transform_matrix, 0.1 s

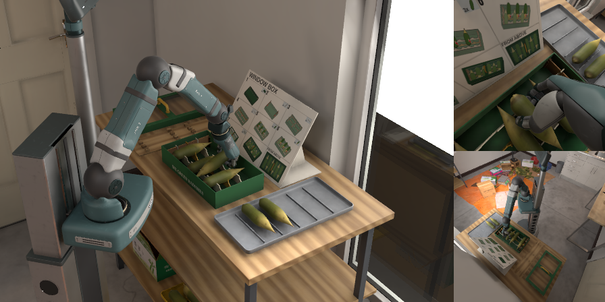R 292 503 939, -42 49 -76, 74 -30 -60, 33, tips 17 23 124, 23 70 125, 7 71 125. Base. Camera 772 -1388 2199, -20 82 -54, 97 24 0
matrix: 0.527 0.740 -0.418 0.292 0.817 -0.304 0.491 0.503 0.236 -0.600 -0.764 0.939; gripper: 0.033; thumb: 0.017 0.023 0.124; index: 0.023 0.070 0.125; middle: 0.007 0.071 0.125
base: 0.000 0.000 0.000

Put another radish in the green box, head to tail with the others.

matrix: 0.527 0.738 -0.421 0.291 0.817 -0.303 0.491 0.504 0.235 -0.603 -0.762 0.937; gripper: 0.018; thumb: 0.020 0.050 0.116; index: 0.021 0.055 0.121; middle: 0.006 0.058 0.120
